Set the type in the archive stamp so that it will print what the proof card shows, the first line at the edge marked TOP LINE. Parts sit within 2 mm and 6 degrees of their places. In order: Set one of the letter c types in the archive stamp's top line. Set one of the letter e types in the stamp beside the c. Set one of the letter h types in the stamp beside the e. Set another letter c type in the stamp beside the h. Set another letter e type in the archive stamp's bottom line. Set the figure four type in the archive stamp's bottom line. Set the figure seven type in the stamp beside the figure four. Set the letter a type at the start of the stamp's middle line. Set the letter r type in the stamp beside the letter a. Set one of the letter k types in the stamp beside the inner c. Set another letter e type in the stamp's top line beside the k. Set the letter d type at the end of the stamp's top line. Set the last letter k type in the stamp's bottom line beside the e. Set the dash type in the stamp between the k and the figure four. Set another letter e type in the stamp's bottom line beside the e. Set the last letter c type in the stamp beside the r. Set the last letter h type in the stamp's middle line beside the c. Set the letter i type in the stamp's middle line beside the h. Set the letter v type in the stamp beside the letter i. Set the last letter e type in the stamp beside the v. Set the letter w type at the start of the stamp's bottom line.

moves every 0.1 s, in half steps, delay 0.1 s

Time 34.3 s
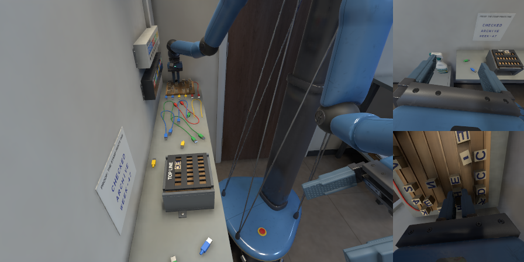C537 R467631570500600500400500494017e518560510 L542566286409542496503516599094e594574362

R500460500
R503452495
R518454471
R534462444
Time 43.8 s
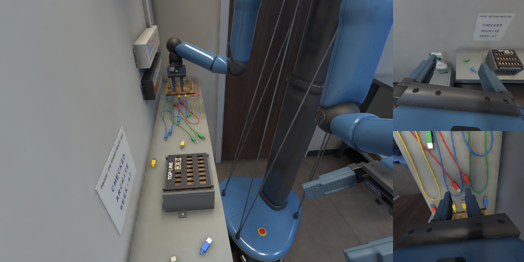C537 R475616505500600499400500495030e547574473 L542566286409542496503516599094e594574362

R493508613
R493508613
R491508611
R491508611
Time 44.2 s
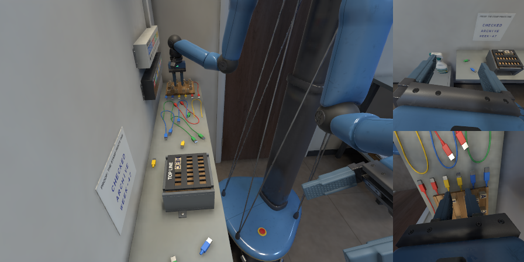C537 R474618530500600499400500495030e538573481 L542566286409542496503516599094e594574362

R489508612
R478506608
R462506596
R441508569
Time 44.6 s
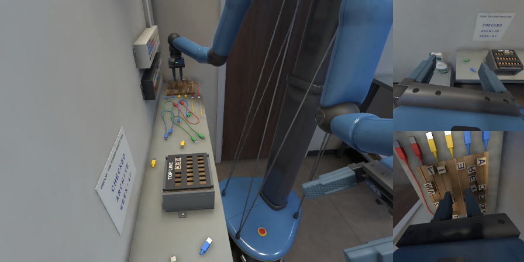C537 R471620553500600499400500495030e527569495 L542566286409542496503516599094e594574362

R428512540
R437522518
R454530507
R475520501
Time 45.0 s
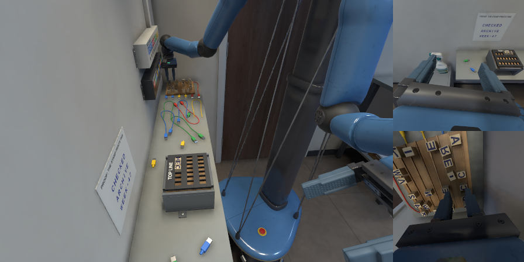C537 R458624561501600499400501495030e516561506 L542566286409542496503516599094e594574362

hold
hold
R500512502
R498524502
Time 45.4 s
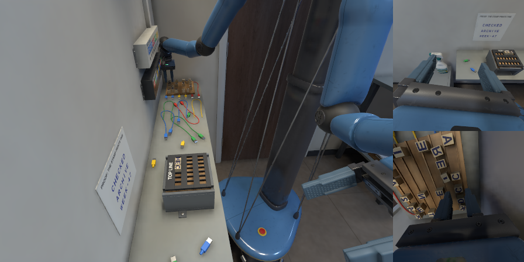C537 R456626562500600500400500495030e513559507 L542566286409542496503516599094e594574362

R498524500
R498518500500498500483
R500510500
R502504500
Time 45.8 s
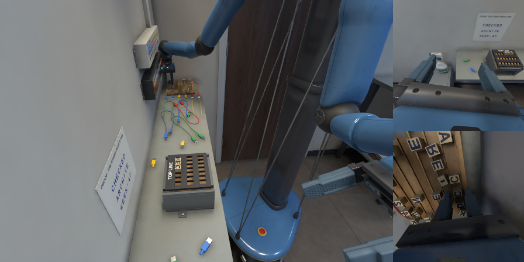C537 R455631562500600500400500494029e512559507 L542566286409542496503516599094e594574362

hold
hold
R500502500
hold
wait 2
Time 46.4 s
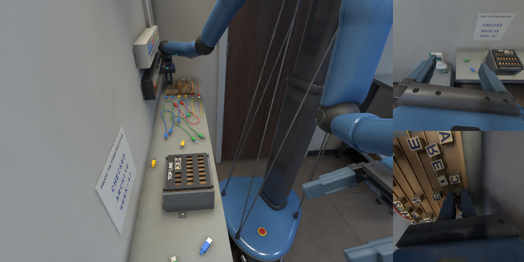C537 R456631562500600500400500494017e512558508 L542566286409542496503516599094e594574362

R500478500
R504456499
R528446494
R556446485
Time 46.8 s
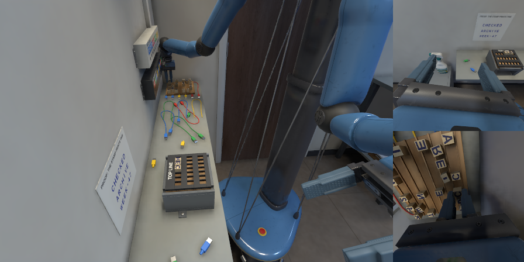C537 R457625562500600500400500494017e513559507 L542566286409542496503516599094e594574362

R574464466
R576484446500500500500
R554492419
R523492399
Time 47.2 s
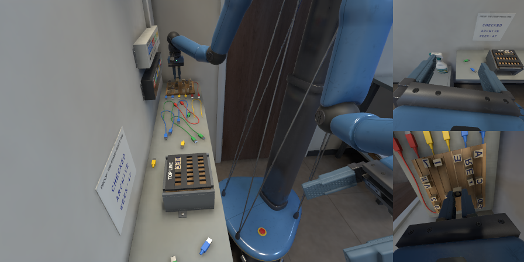C537 R472618552500600500400500494017e526568497 L542566286409542496503516599094e594574362

R508494391
R504494391
R505492389
R505490389
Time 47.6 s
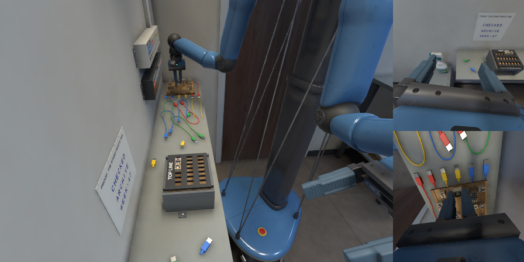C537 R474616529500600501400500494017e536573483 L542566286409542496503516599094e594574362

R506490391
R506492391
R505492389498502500500
R505492389
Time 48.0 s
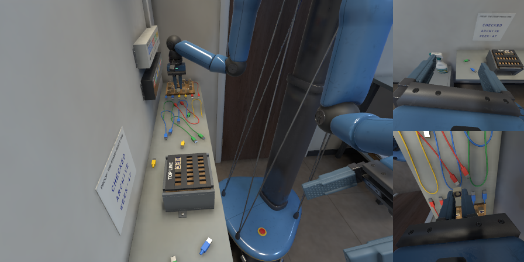C537 R475614505500600501400500494017e545574474 L542566286409542496503516599094e594574362

R504492391
R506492391
R507490389
R505490389
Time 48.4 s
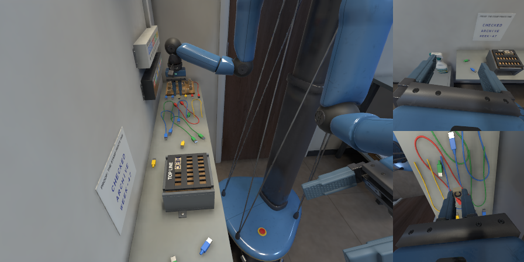C537 R476612480500600501400500495017e552574472 L542566286409542496503516599094e594574362

R505492389
R505494389
R505496389
R503498388498500502500
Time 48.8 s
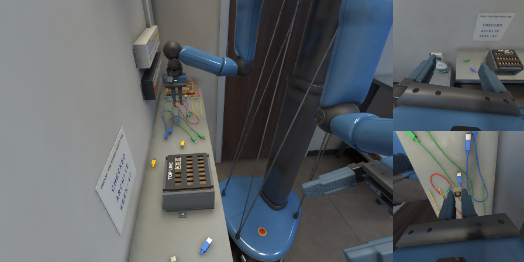C537 R478610456500600501400500495017e553574473 L542566286409542496503516599094e594574362

R505498389
R505496389
R503494388
R501494388
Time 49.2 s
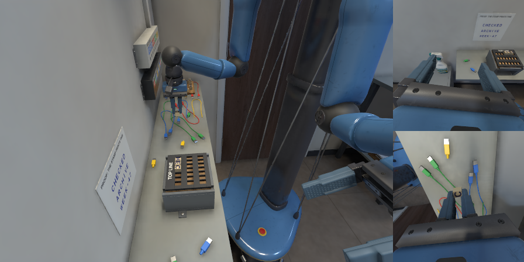C537 R479609432499600501400499495017e547574471 L542566286409542496503516599094e594574362

R499492387
R497488387
R501484388
R507482389
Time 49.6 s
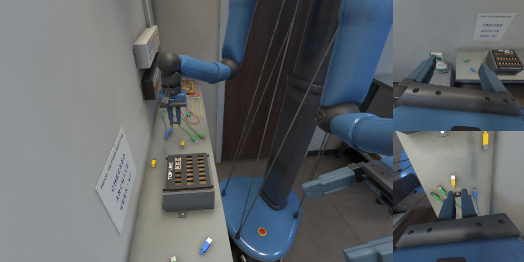C537 R479607408499600500400499495017e537573461 L542566286409542496503516599094e594574362

R512482392
R514484393
R515490399
R515498409
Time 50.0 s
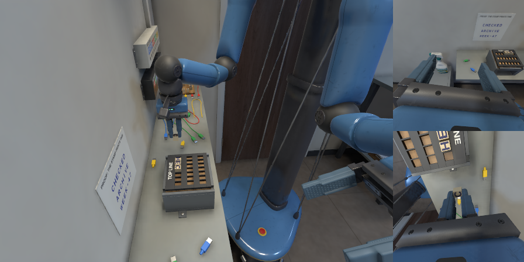C537 R481604384499600500400499495017e529568446 L542566286409542496503516599094e594574362

R511504429
R506506450
R503504476
hold
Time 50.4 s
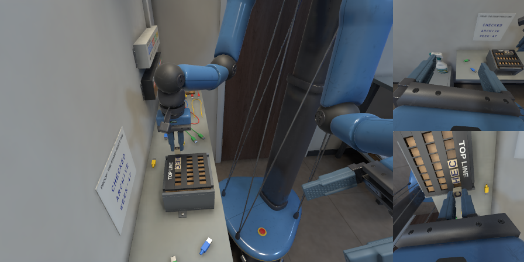C537 R484605370499600500400499495017e526564436 L542566286409542496503516599094e594574362

R500500502
hold
hold
hold
R500512500
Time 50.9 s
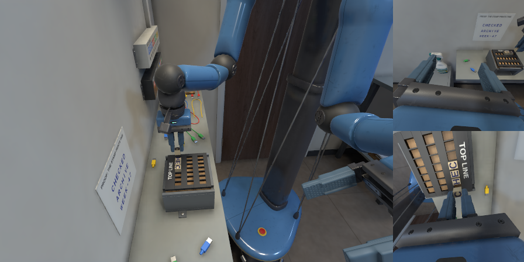C537 R483605370499600500400499495017e526563436 L542566286409542496503516599094e594574362

R500524500
R500522502
R502514502
R500512500
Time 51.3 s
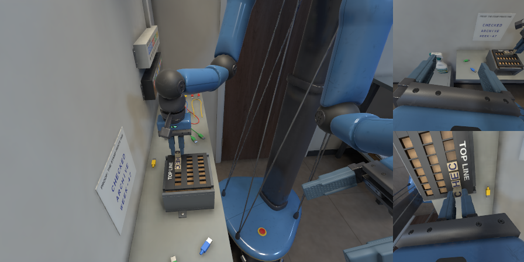C537 R483609370500600500400500495017e526564436 L542566286409542496503516599094e594574362

R500512500
hold
R500502500
hold
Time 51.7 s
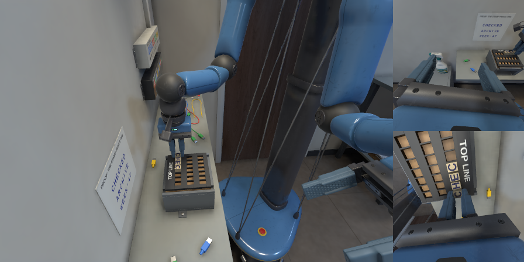C537 R483611370499600500400499495017e527564437 L542566286409542496503516599094e594574362

hold
R500502500
R500504500500500498510
R500504500500500498508
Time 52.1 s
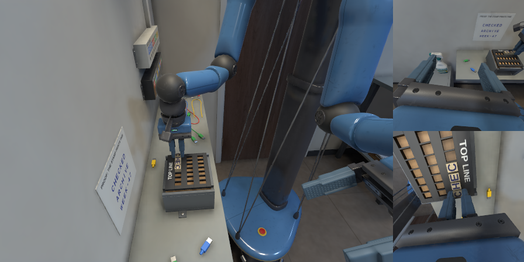C537 R483612370500600500400500495017e527564436 L542566286409542496503516599094e594574362

hold
hold
hold
hold
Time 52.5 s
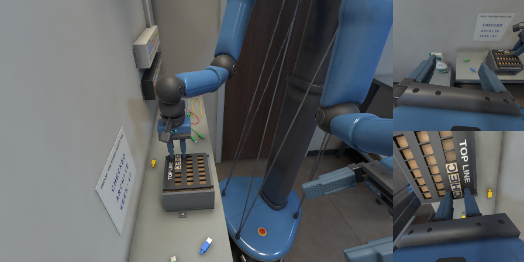C537 R483612370500600500400500495025e526564436 L542566286409542496503516599094e594574362

R502496502
R501478504
R500464510500498500505
R495470544500490500500
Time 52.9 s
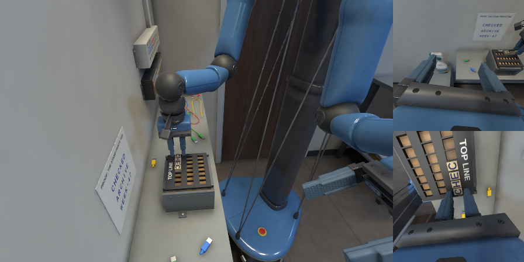C537 R484609370500600500400500495025e526564437 L542566286409542496503516599094e594574362

R490486580500476500500
R487498601500458500500
R488506608500446500500
R489510610500440500500
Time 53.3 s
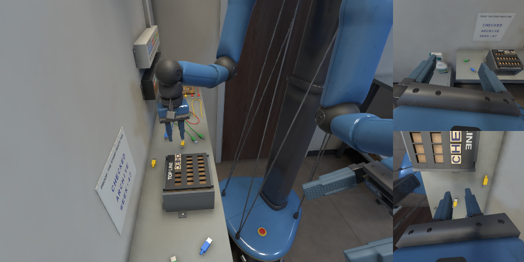C537 R481606388500600499404500471030e529568446 L542566286409542496503516599094e594574362

R489510610502440500500
R494510609502440500500
R496510607502438500500
R498510610502438500500
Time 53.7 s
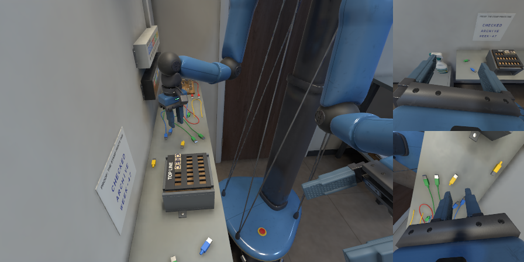C537 R479608413500600499427500431030e537573461 L542566286409542496503516599094e594574362

R497510612502440500500
R495510611500440500500
R494510609500438500500
R494510609502438500500
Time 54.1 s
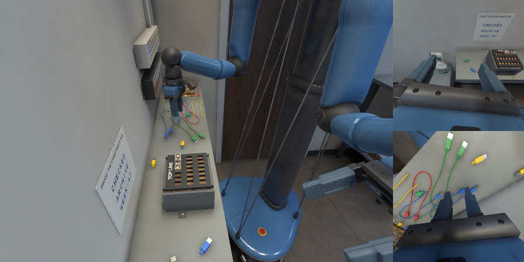C537 R479610437500600499466499406030e546574470 L542566286409542496503516599094e594574362

R493510611502440500500
R493512611502440500500
R493512611502440502500
R493510611502438502500
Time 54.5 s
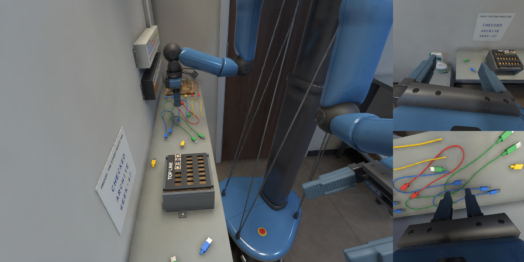C537 R477613461501600499512499401030e553574473 L542566286409542496503516599094e594574362

R493510611504438501500
R493512611504440501500
R491510611502440500500
R491510613502438500500
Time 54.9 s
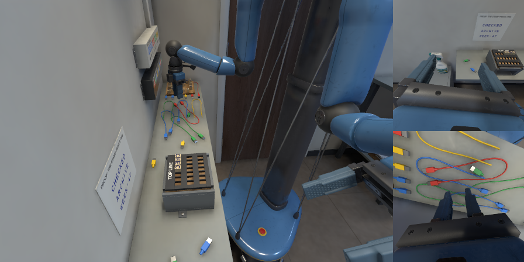C537 R476615486500600499556499417030e554574471 L542566286409542496503516599094e594574362

R491510613502438500500
R493510611502440500500
R493510611502440500500
R493510613502440500500
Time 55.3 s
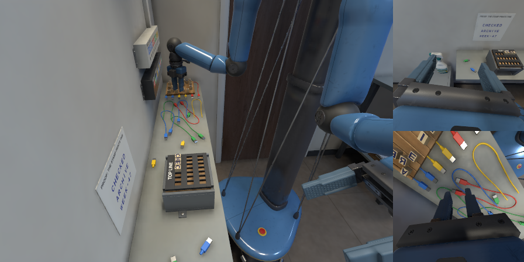C537 R475617510500600499587500451030e546574474 L542566286409542496503516599094e594574362

R491510613502440500500
R489510612502438500500
R482510609504442501500
R459510590504456501500
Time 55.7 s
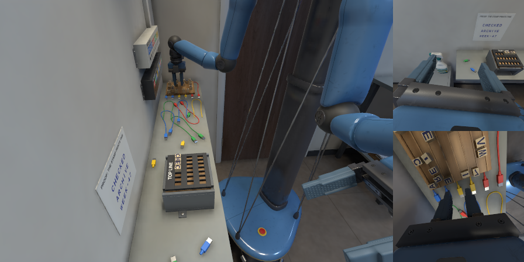C537 R473619534500600499600500496030e536573483 L542566286409542496503516599094e594574362

R440512565502472498500
R448524536
R469532514502496500500
R485522503
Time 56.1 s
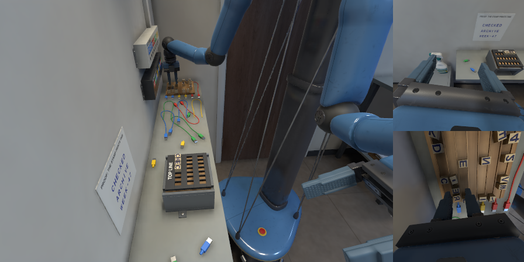C537 R463624546501600500599499514030e524568494 L542566286409542496503516599094e594574362

hold
hold
hold
R500514502
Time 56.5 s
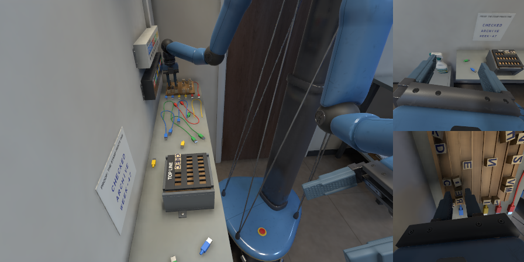C537 R462626546500600500599500514030e523567494 L542566286409542496503516599094e594574362

R500526502
R500524500500502500500
R500516500500502500483
R500510500
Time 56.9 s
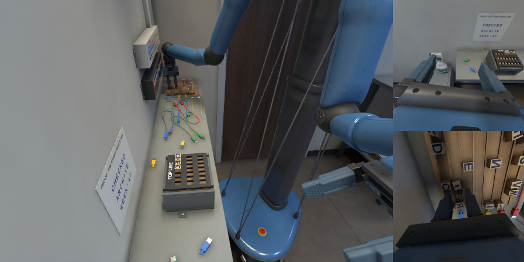C537 R462630546500600500599500513030e523567495 L542566286409542496503516599094e594574362

hold
hold
R500500500
hold
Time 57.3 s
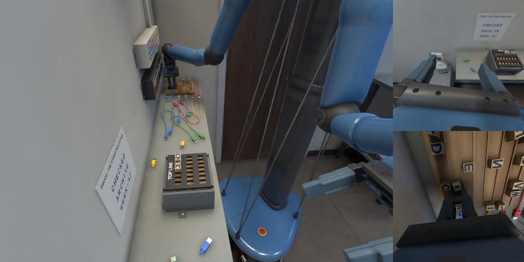C537 R462631546500600500599500513017e523567495 L542566286409542496503516599094e594574362

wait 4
R500488500
R500474500
R500460500
R507452497500502500500
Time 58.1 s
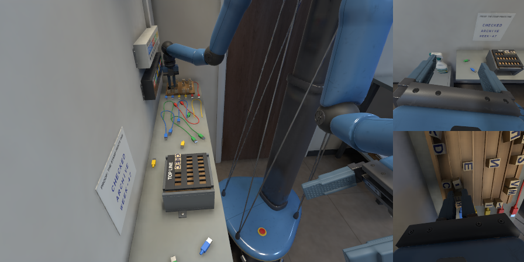C537 R462627546500600500599500513017e523567495 L542566286409542496503516599094e594574362

R534456485500512500500
R560464466498526500500
R556476436498540500500
R536486407500550500500
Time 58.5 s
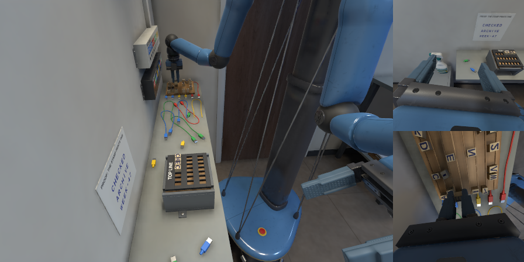C537 R470618541500600500600500499017e529570490 L542566286409542496503516599094e594574362

R518490391500554500500
R509492387498556500500
R505492389498556500500
R504492391498556500500
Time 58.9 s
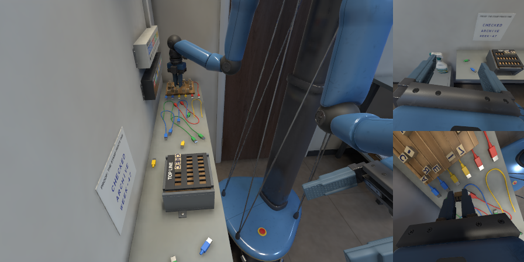C537 R474616517500600501591500459017e540574478 L542566286409542496503516599094e594574362

R507490389498556500500
R507490387498556500500
R507490389498556500500
R505492389498556500500
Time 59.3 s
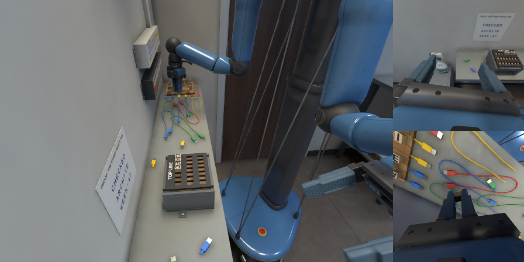C537 R476614493500600501566501425017e549574472 L542566286409542496503516599094e594574362

R505492387498556500500
R505492387498556500500
R505490389498556502500
R505490389498554502500
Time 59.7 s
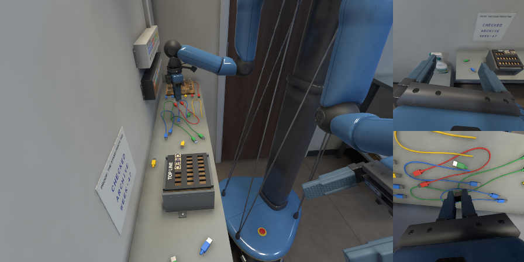C537 R477612468500600501529501404017e554574472 L542566286409542496503516599094e594574362

R507492389498554500500
R509494387498556500500
R513496386498556500500
R517498387498556500500
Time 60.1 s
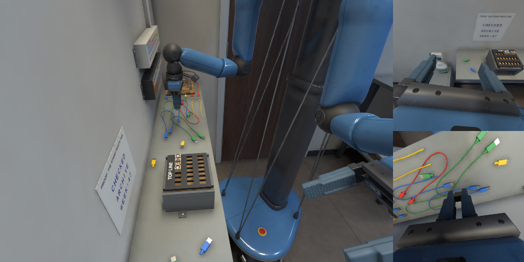C537 R479610444500600501487501401017e551574472 L542566286409542496503516599094e594574362

R523500390498556502500
R533498392496556501500
R540496394496556501500
R544494395496556501500
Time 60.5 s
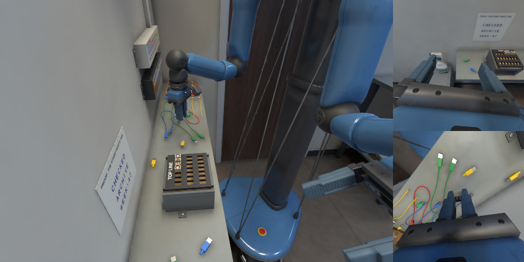C537 R485609420499600500447500415017e546574469 L542566286409542496503516599094e594574362

R542490394496556499500
R536484393496556499500
R529480392496556499500
R525480391494556499500
